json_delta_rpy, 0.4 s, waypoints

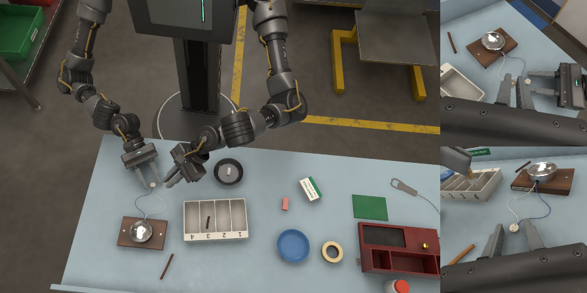R 642 -13 895, 72 52 -45, 58 -81 -1, 36. L 664 59 990, 45 -57 -68, -78 -63 2, 11. Camera 1006 248 1946, -45 -5 -89, -15 99 2

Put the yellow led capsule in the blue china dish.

{"right": {"position": {"x": -31.3, "y": -21.8, "z": 58.6}, "rotation": {"roll": -2.2, "pitch": 2.8, "yaw": 0.4}}, "left": {"position": {"x": 37.5, "y": 140.4, "z": -4.1}, "rotation": {"roll": 2.1, "pitch": 2.8, "yaw": 24.9}, "grip": 0.00}}
